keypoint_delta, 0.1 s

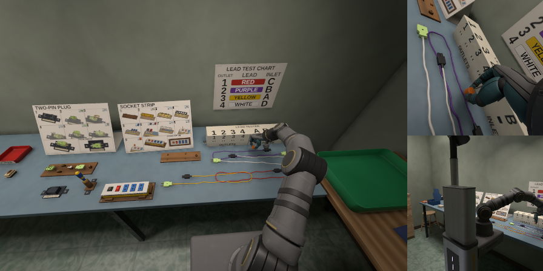R 293 649 609, 0 100 1, -57 0 82, 6, tips 13 25 104, 14 50 106, 6 38 53. Base. Camera 725, 0 68 73, 100 0 0

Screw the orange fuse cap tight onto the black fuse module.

R469479482500501507501501492t501510497i501491497m500500500 B500500500
